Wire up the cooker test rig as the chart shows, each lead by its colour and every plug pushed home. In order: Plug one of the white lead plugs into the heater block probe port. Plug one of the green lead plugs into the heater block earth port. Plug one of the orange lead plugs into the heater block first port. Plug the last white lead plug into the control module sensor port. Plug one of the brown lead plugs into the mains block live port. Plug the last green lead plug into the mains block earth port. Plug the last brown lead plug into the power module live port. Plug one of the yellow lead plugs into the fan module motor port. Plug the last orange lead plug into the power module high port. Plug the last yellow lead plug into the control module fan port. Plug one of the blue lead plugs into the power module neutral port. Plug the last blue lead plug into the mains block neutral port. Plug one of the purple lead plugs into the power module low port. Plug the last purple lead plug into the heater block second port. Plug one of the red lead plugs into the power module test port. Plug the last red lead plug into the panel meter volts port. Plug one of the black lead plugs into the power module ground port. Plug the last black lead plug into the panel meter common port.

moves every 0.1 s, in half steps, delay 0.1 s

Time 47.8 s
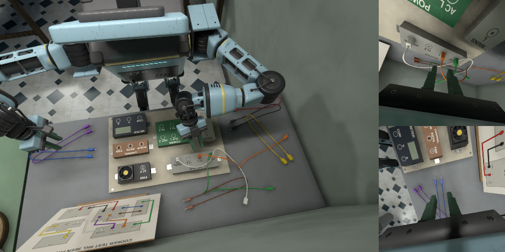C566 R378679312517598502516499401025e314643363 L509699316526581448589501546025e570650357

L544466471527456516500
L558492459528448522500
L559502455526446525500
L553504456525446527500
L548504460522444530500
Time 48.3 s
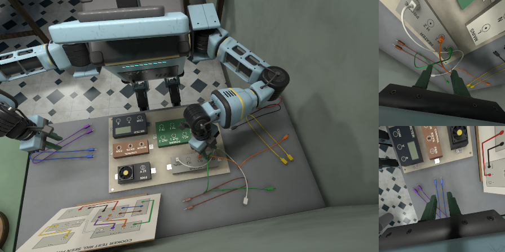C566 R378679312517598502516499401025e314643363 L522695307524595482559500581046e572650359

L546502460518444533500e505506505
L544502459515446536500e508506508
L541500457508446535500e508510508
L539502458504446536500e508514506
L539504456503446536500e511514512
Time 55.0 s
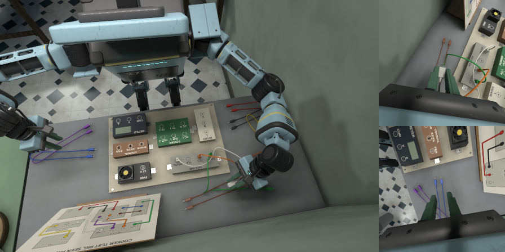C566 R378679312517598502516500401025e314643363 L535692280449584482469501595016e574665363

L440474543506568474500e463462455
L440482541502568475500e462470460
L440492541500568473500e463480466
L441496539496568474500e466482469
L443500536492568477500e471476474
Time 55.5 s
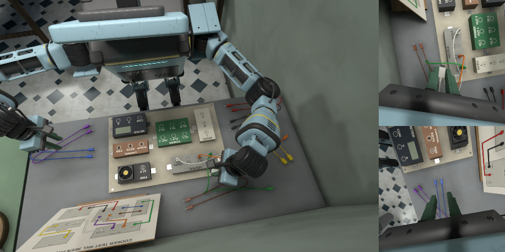C566 R378679312517598502517500401025e314643363 L518688291470595510532501595016e565658353

L442500532489568478500e477472483
L442500532487568479500e480460484
L441502530485568481500e480464486
L441500528482566484500e483478490
L441500528478566487500
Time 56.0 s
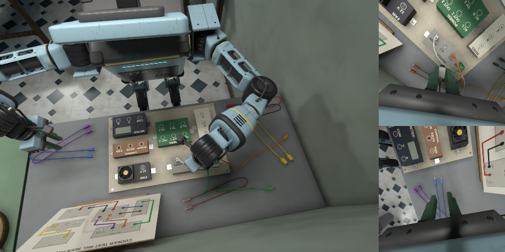C566 R378679312517598502516499401025e314643363 L503688300495600507582500557016e559650349

L439500527477568489500
L436498526478568493500
L434498526476568495500
L433498528475566500500
L429498529476566502500e490498494
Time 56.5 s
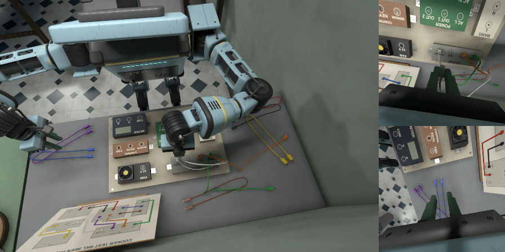C566 R378679312517598502516500401025e314643363 L486688307499599485600500497016e555649346

L427498530477568506500e488498495
L425498530477568508500
L421498531478568511500e493528496
L418500536479568515500e488536495
L415500539481566517500
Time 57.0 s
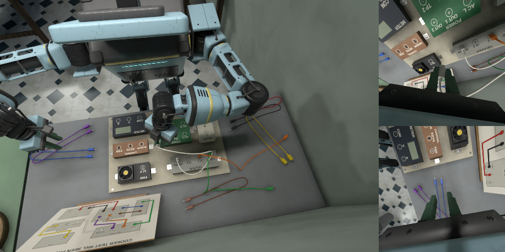C566 R378679312517598502516500401025e314643363 L465688316476593471578501438016e552653345

L413506541482566519500
L411516542485568522500
L427540538489568523500
L449568529491566523500
L473586517494548518500
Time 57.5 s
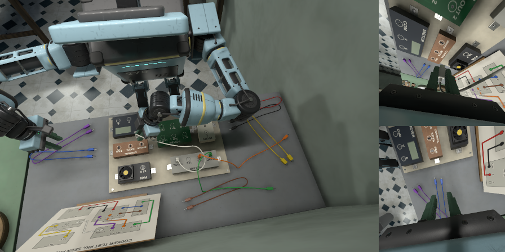C566 R378679312517598502516499401025e314643363 L445696326444581485527500404016e550668346

L492588508498524509500
L499572502
L500552500e504522509
L500532500500500500500
hold
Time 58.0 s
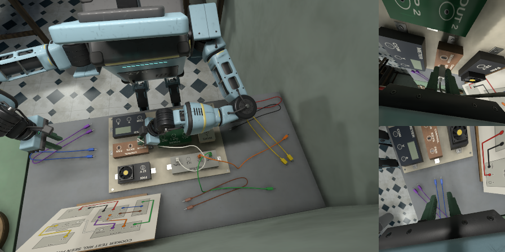C566 R378679312517598502516499401025e314643363 L443713327439579490516500401016e551679350

L502502500
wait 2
L500502500
L502506500
L502510500
L502510500
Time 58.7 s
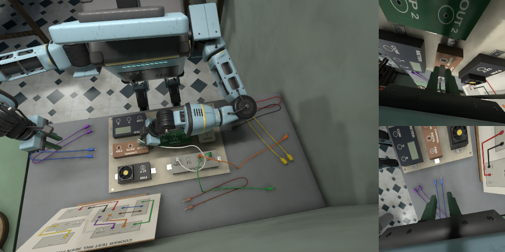C566 R378679312517598502516499401025e314643363 L444714327439579490517501401016e552679350

L502510500
L502510501
L500510502
L498510500
L498510500
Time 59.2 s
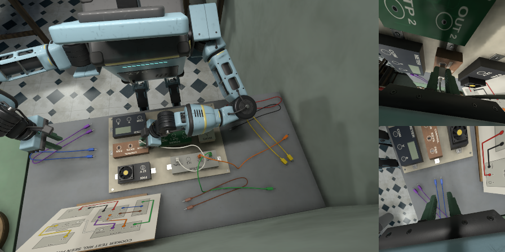C566 R378679312517598502516499401025e314643363 L444717327439579490517501401016e552681351

L500510500
L500512500
L500516500500500500500
L500518500
L500520500
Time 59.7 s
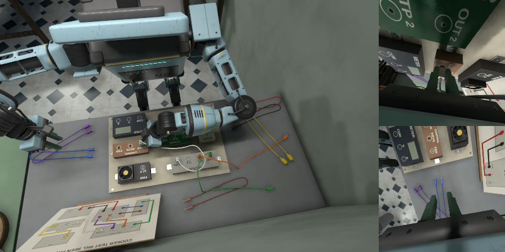C566 R378679312517598502516499401025e314643363 L444718327438578490517500401016e552682352

L500522500
L500522500
L500522500
L500526500
L500528500
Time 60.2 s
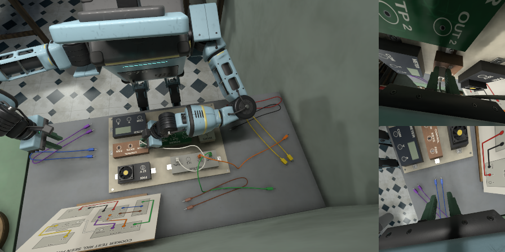C566 R378679312517598502516499401025e314643363 L444719327437577489516500401016e553683352

L500502500501500498500
hold
hold
hold
hold
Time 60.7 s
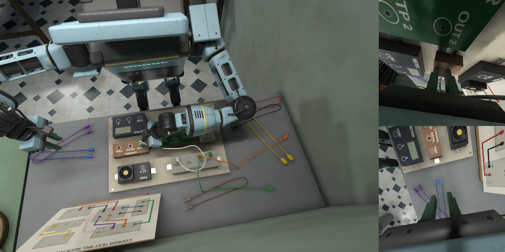C566 R378679312517598502516499401025e314643363 L444719327438578490516500401016e552683352

hold
L500502500501500498510
L500502500501500498509
hold
hold
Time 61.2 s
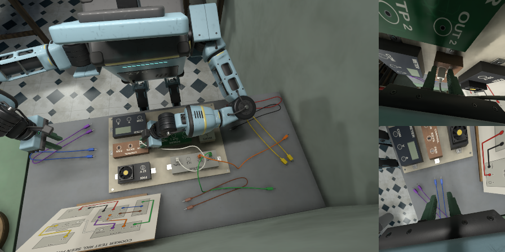C566 R378679312517598502516499401025e314643363 L444719327439578490516501401025e552682352

L506492501
L517478502
L534456504
L553434508
L563418507501492496500
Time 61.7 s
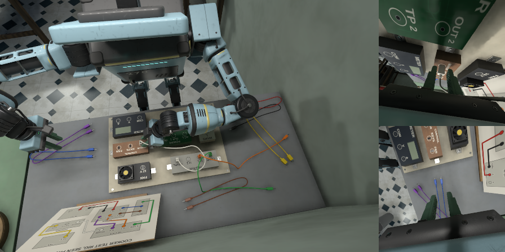C566 R378679312517598502516499401025e314643363 L449712328439578490516500401025e558677353

L565418507502478489500
L558432492506462482521e522434497
L550452469510446475500e500434482
L546472450514436472500e479442472
L546490442518432473500
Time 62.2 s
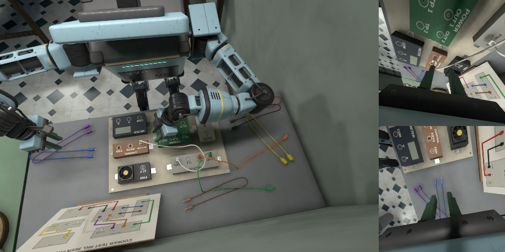C566 R378679312517598502516499401025e314643363 L465695325456587477547501412046e562661352

L546498442521432475500
L547502446523432476500
L543502449526432479500
L540502451527434485500
L539502456528434489500e465482482
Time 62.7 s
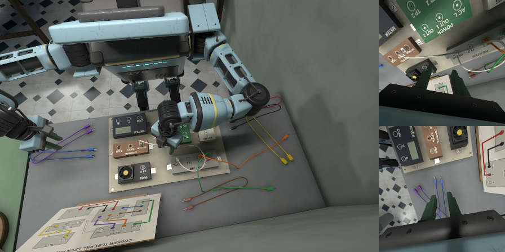C566 R378679312517598502516499401025e314643363 L477695310491598482590501457046e552655345

L537502458531434491500e470484485
L533500457532434495500
L529500458531432501500
L529500458530432505500
L527502459530434507500
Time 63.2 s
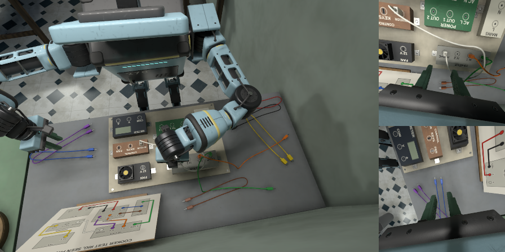C566 R378679312517598502516499401025e314643363 L486695298498600509598501519046e545653341

L525500457529434511500
L524500455527434516500
L524504453523434519500e493506498
L521508452522432522500
L521512450518432524500
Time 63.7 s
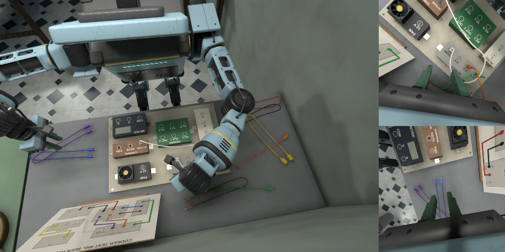C566 R378679312517598502516499401025e314643363 L492695286472592526569500573046e541656340

L519522450515434527500
L517534453511434530500
L512546456509432531500
L510558463505432532500
L507564468499434531500e566574552
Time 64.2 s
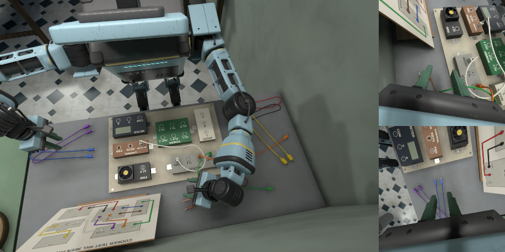C566 R378679312517598502516499401025e314643363 L497703273436577509512499599046e549669345

L506568474495438530500e566572560
L504568481494446526500
L502564489494462518500
L499552494
L500536498
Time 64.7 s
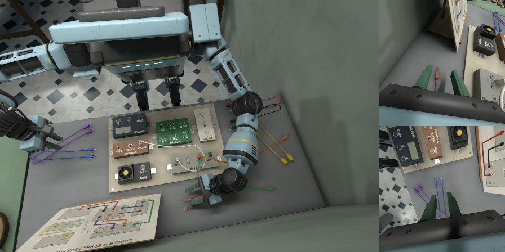C566 R378679312517598502516499401025e314643363 L498721268425561474467499594046e558684357

hold
L500504500500500500500
hold
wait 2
L498502500500500500479
L497506497
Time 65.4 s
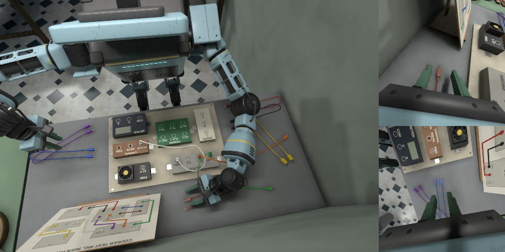C566 R378679312517598502516499401025e314643363 L498724267425561474466500594046e558685357

L497508495
L497508495500502500500
L495508495
L495508495
L499510496
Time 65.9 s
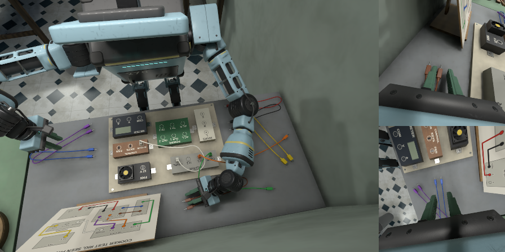C566 R378679312517598502516499401025e314643363 L497726266425560474467499594025e555686355

L500512498500502500500
L498512500
L498512500
L500512500
L502510500
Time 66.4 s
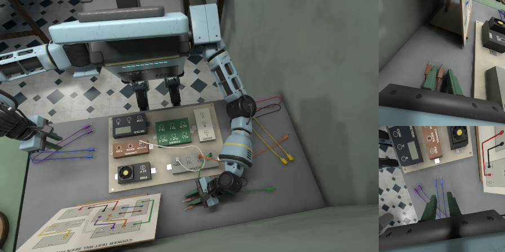C566 R378679312517598502516499401025e314643363 L496729266424560475468499595025e553687355

L502510500
L500500500
hold
hold
hold
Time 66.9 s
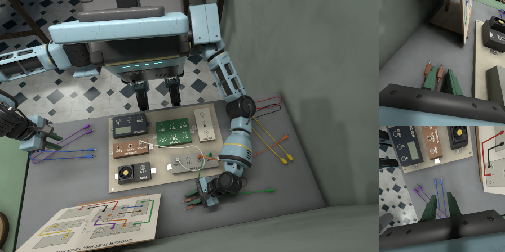C566 R378679312517598502516500401025e314643363 L496729266424560475468499595025e553687355

hold
hold
L502500500500500500475
hold
hold
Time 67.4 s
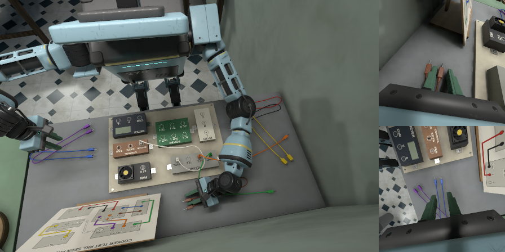C566 R378679312517598502516499401025e314643363 L497729266424560475468500595012e553687355

hold
hold
hold
L500496500
L500480500
L500462498
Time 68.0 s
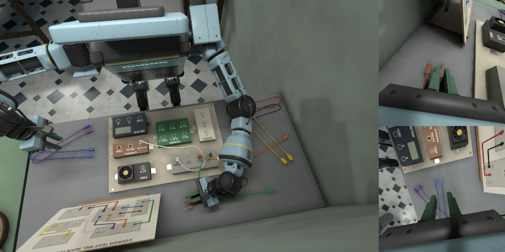C566 R378679312517598502516499401025e314643363 L497728266424561475468499595011e554687355

L500446498
L500448500
L500468500
hold
L500500500
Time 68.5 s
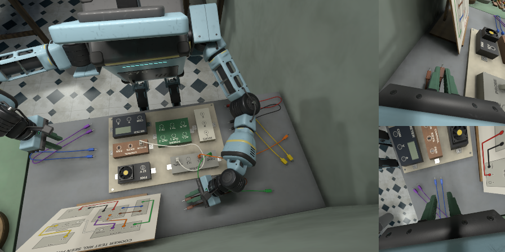C566 R378679312517598502516499401025e314643363 L497718266424561475468499595011e556683355

hold
hold
L515478513502520491500
L533456525504540483500
L547438532503556477500
L552438537502566473500
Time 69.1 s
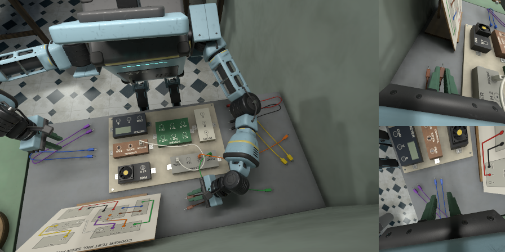C566 R378679312517598502516499401025e314643363 L501712269426567490486500599011e554675350

L552434537499570471500
L552438537497572470500
L555444534491572471500
L559450533488570474500
L565458532486570475500
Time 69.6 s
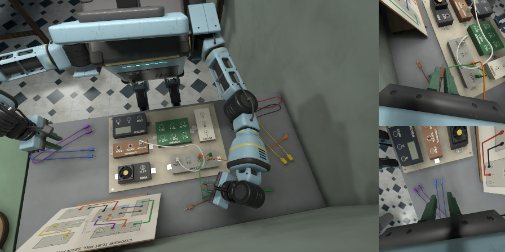C566 R378679312517598502516499401025e314643363 L515697279452584526548501587011e544656341

L567466531482572477500e525460510
L569474529479572480500e550460521
L569482529477570483500e565458532
L567492529476568487500e574470542
L565496530473568492500e583484554
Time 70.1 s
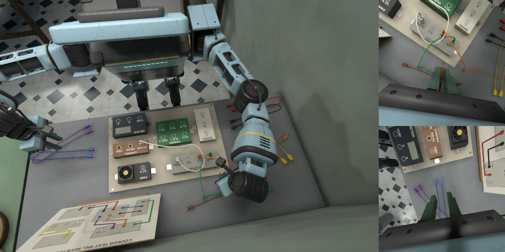C566 R378679312517598502516499401025e314643363 L533690287488595527592500540011e557646348

L556502536472570496500e587498564
L543500543473570498500e582502567
L522498550472568503500e577504572
L505500556473568506500
L487502559474570510500
